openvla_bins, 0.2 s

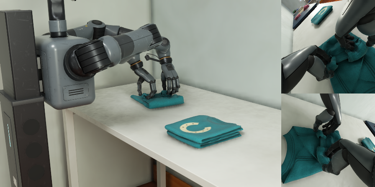R 22 3 1842, -16 94 31, 94 24 -24, 31, tips 17 23 124, 26 71 125, 6 71 125, -15 71 121. L 135 -15 1895, -4 92 40, -44 -37 82, 31, tips 17 -23 124, 26 -71 125, 6 -70 125, -15 -71 121. Base. Camera 507, -3 -97 -25

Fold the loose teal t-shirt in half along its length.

125 126 136 128 125 128 83 128 128 128 128 128 128 128 128 128 128 128 128 125 126 136 128 128 128 81 128 128 128 128 128 128 128 128 128 128 128 128 128 128 128
